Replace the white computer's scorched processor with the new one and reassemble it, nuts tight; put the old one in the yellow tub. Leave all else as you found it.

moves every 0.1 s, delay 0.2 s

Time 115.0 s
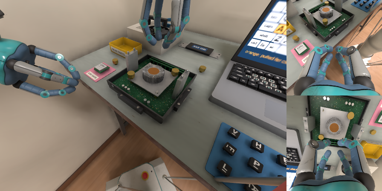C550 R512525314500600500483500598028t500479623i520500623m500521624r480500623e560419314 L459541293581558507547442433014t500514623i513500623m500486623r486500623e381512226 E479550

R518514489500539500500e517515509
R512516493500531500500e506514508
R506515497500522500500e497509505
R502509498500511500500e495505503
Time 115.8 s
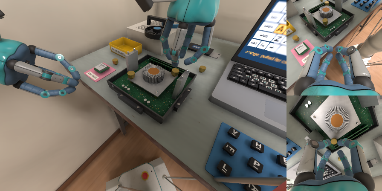C550 R521534309500600500554500584028t500479623i520500623m500521624r480500623e568426318 L459541293581558507547442433014t500514623i513500623m500486623r486500623e381511226 E479550

Re509509504
Re517519508
R500499499e520523509
Re517522507
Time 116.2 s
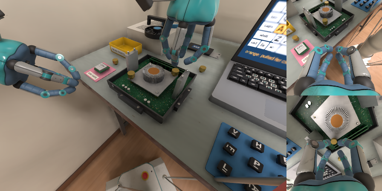C550 R521533309500600500554500584028t500479623i520500623m500521624r480500623e570427319 L459541293581558507547442433014t500514623i513500623m500486623r486500623e381512226 E479550

Re516522506
hold
hold
hold
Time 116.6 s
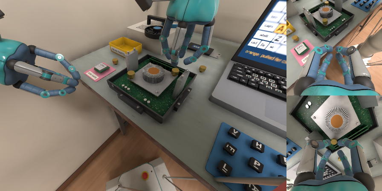C550 R521533309500600500554500584028t500479623i520500623m500521624r480500623e577437322 L459541293581558507547442433014t500514623i513500623m500486623r486500623e381512226 E479550

R500500499t500504500i497500500m500495500r503500500
Rt500506500i495500500m500494500r505500500
R501501499m500494499r505500500
R500502499t500506500i495500500m500493499r505500500
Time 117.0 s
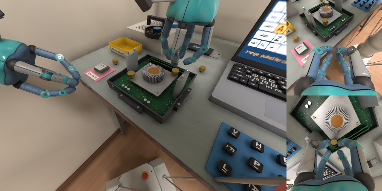C550 R521534309500600500554500584025t500481623i519500623m500519624r481500623e578438322 L459541293581558507547442433014t500514623i513500623m500486623r486500623e381511226 E479550

R500503499t500506500i495500500m500494500r505500500
R501503500t500506500i495500500m500495500r505500500
R501503500t500506500i495500500m500495500r506500500
R500503499t500506500i494500500m500494500r506500500
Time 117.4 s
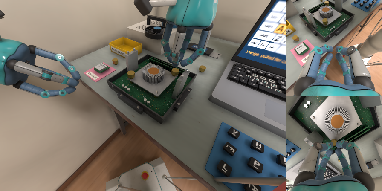C550 R521535308500600500554500584010t500488624i514500623m500512624r486500623e577439322 L459541293581558507547442433014t500514623i513500623m500486623r486500623e381511226 E479550

R500502499t500506500i494500500m500494500r506500500
R500502499i494500499m500494499r506500499
R501502499t500503498i496500498m500497498r504500498
R501501500t500507497i491500496m500492496r509500496
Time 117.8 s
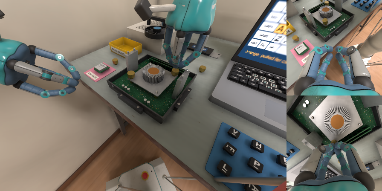C550 R521537309500600500554500584000t500494625i509500624m500507624r491500625e577440323 L459541293581558507547442433014t500514623i513500623m500486623r486500623e381511226 E479550

R500500500m500492496
R500502499t500507497i492500496
R500508499m500492496r508500496
R500513499500496500500i492500496
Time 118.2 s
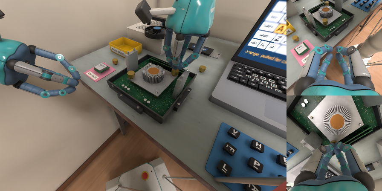C550 R521538309500600500554500584000t500495625i508500624m500506624r492500625e577441323 L459541293581558507547442433014t500514623i513500623m500486623r486500623e381512226 E479550

R500510499500476500500r508500496
R501510500499453500500
R501510500499443500500e494502501
R501510500500441500500e492500501
